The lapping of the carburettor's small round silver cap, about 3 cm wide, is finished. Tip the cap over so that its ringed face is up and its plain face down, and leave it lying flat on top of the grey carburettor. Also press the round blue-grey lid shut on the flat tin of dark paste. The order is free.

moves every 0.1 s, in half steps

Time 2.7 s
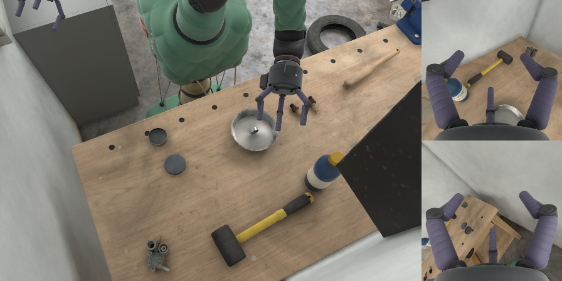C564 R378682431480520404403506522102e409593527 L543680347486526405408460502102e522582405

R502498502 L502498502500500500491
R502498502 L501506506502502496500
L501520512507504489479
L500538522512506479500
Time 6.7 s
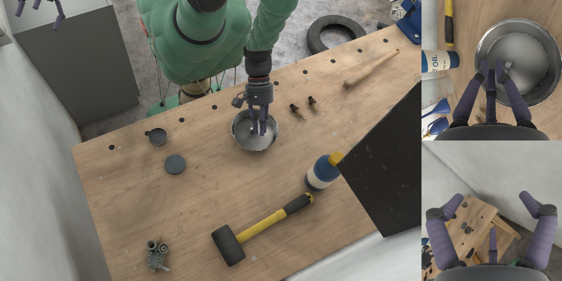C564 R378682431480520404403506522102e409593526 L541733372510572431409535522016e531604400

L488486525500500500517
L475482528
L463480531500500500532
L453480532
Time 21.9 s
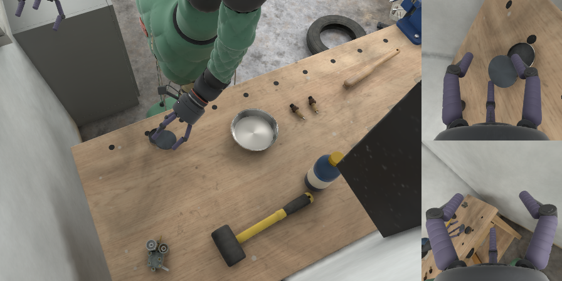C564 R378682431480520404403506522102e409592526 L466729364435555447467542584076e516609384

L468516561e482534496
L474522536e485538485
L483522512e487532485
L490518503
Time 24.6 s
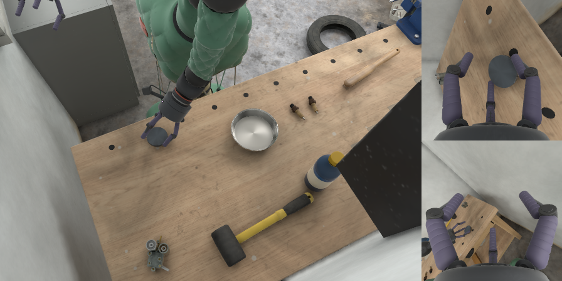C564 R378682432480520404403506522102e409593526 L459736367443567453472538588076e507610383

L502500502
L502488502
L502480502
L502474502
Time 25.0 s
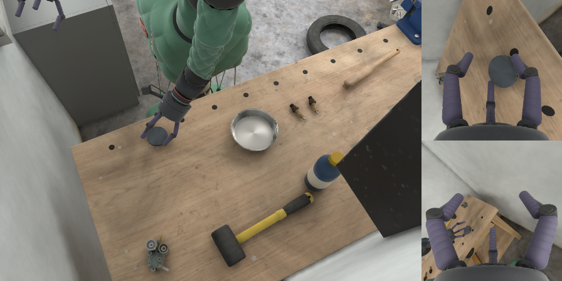C564 R378682431480520404403506522102e409593527 L459734367443568454472537589076e507608384

L502478502
hold
hold
hold
hold
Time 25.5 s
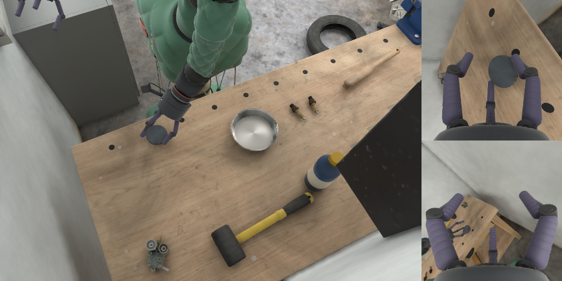C564 R378682431480520404403506522102e409592527 L459732367443568454472537589076e507605386

hold
L502504502
L502512502
L502518502
L502516502
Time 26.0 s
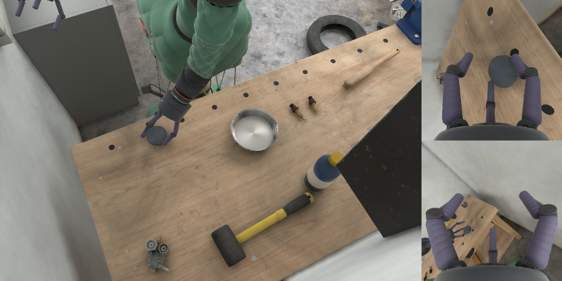C564 R378682431480520404403506522102e409592527 L459734367443568454472537589076e507607384

L502510502
L502504502500500500516
hold
hold
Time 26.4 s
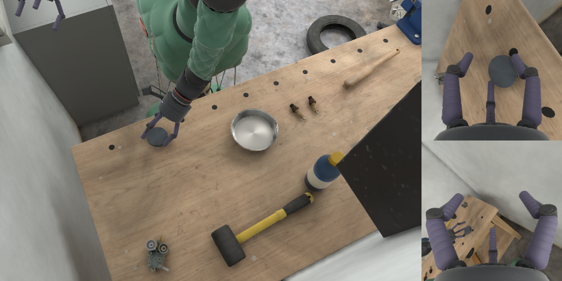C564 R378682431480520404403506522102e409592527 L459736367443568454472537589076e507609383

hold
hold
L500498502
L502494504
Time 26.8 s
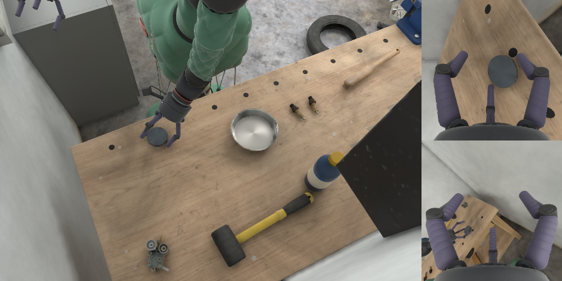C564 R378682431480520404403506522102e409593527 L459736367443568454472537589092e507609383

L509474511
L522454518
L539434532
L554426543
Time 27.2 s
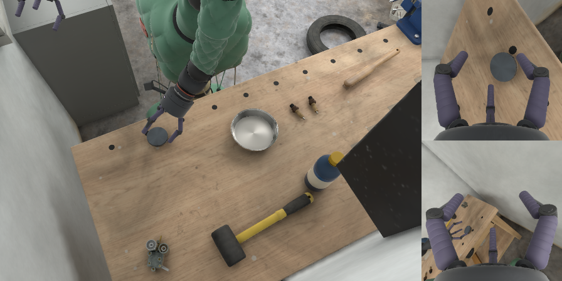C564 R378682431480520404403506521102e409592527 L462730369443568454472537589092e509603388

L565422552
L569420555e523420595
L562430550e509428597
L548446541e494444586
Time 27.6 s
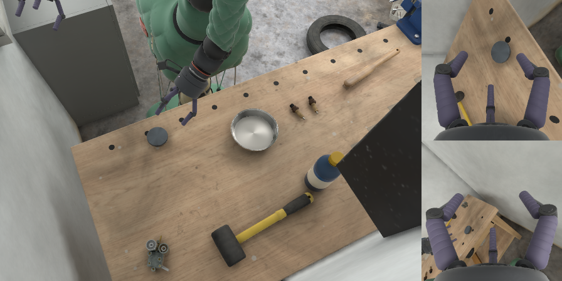C564 R378681431480520404403506521102e409592526 L473717378443568453472537588092e513589403

L530470527e491470551
hold
hold
hold
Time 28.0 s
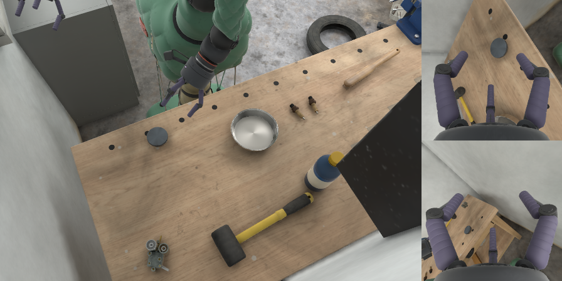C564 R378682432480520404403506522102e409592527 L476714381443568454472537589092e512585409

hold
hold
L502496502
hold
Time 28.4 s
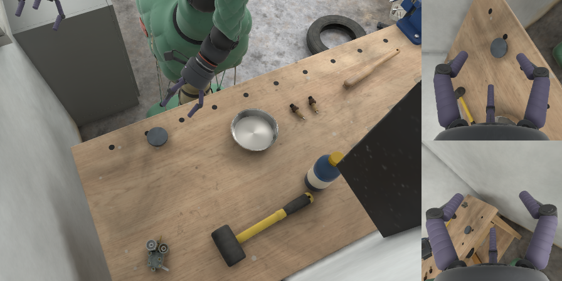C564 R378682432480520404403506522102e409592527 L476714381443568454472537589092e512585409

hold
hold
hold
hold
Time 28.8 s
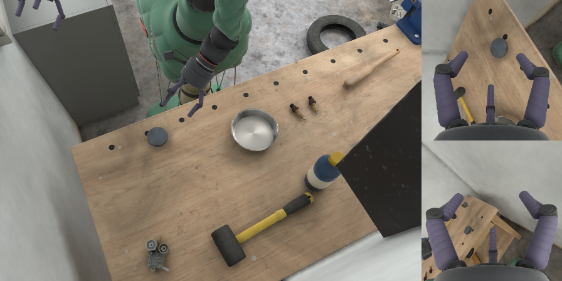C564 R378682431480520404403506522102e409592527 L476714381443568454472537589092e512585409

done
